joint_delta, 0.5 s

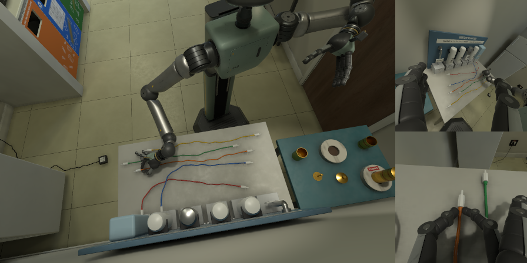R joints -29 50 8 104 43 -88 153, 318 -709 16, -5 -78 -62, -100 6 1, 5, tips 0 -14 145, 23 98 133, 0 9 148, -23 104 128. L joints 89 75 -35 135 -55 24 -132, 426 130 534, 46 -81 -37, -77 -57 30, 126, tips 0 76 145, 23 -74 147, 0 -74 147, -23 -74 147. Torso joints 752. Base. Camera 703 -467 1138, -38 12 -92, 40 91 -5

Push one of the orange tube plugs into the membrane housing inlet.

R503489498490497506499495t500507497i500502499m500489495r500495504 L505494499498494498502500 T499 B500500500
